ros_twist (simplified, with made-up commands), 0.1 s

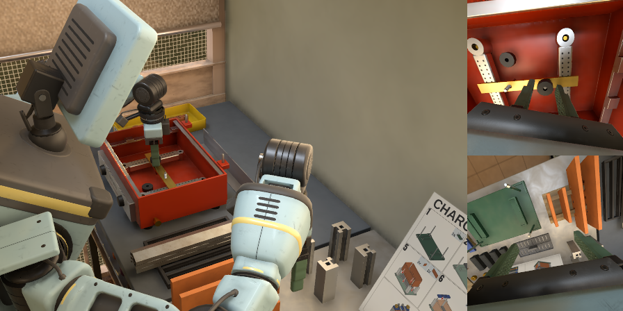R 477 -319 242, 0 0 -100, 0 100 0, 110. L 420 361 79, 0 -1 -100, 23 97 -1, 41. Base. Camera 107 -1007 943, 32 79 -53, 93 -37 0

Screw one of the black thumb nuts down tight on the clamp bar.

right_twist: {linear: {x: 0.000, y: 0.000, z: 0.000}, angular: {x: 0.00, y: 0.00, z: 0.00}}
right_gripper: {position: 0.110}
left_twist: {linear: {x: 0.000, y: 0.001, z: 0.004}, angular: {x: 0.00, y: -0.01, z: 1.96}}
left_gripper: {position: 0.041}
cmd_vel: {linear: {x: 0.000, y: 0.000}, angular: {z: 0.00}}
